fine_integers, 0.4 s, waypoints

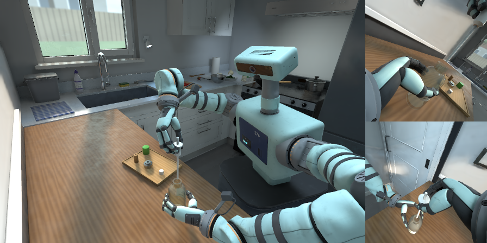R 472 142 245, -33 38 -87, 77 64 0, 12, tips 13 26 104, 18 50 105, 4 50 105. L 472 149 79, 0 -99 -17, -100 0 0, 48, tips 13 -9 105, 18 -69 105, 3 -70 105. Base. Camera 585 565 525, -26 -87 -42, -96 28 2
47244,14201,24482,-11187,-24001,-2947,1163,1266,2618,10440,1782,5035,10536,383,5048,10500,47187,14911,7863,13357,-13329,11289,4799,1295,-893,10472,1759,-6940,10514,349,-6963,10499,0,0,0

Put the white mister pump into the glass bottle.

47415,14150,18789,-11180,-23911,-2886,0,1269,3301,10274,1722,4582,10344,405,4758,10410,47218,14972,7693,13397,-13347,11243,3304,1350,-4382,9575,1683,-4594,10028,356,-5634,10210,-5,-8,0
